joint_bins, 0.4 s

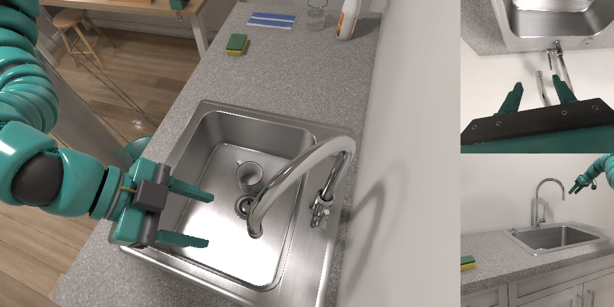R joints 123 24 -26 12 19 -31 -42, 311 -881 434, 64 -35 -68, 48 88 0, 60. Torso joints 774. Camera 349 -1030 813, 11 53 -84, 91 -40 -13

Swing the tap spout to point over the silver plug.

104 135 140 118 143 139 129 116 127
